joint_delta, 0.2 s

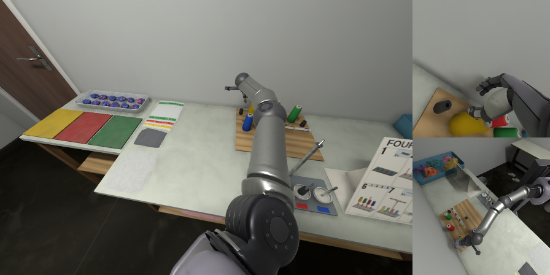R joints 114 67 38 37 77 53 -125, 432 -728 116, -10 -19 -98, 24 -96 16, 34, tips 12 16 104, 20 63 106, 5 63 105, -8 34 56. Torso joints 686. Base. Head -45 49. Camera 105 -59 577, 46 -47 -75, -71 -70 0

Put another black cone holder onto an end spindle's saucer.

R495500509496497501497501t500500500i500500500m500500499r500500500 T474
